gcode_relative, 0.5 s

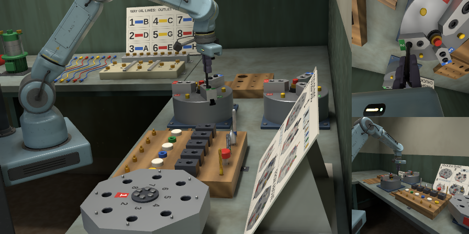R 577 -222 192, 0 0 -100, 3 100 0, 7. Base. Camera -163 -1643 622, 37 86 -35, 90 -42 -9

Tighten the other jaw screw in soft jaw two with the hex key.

G91 G1 X2.6 Y-3.9 Z0.0 A0.3 B-0.1 C-38.0 S0.0
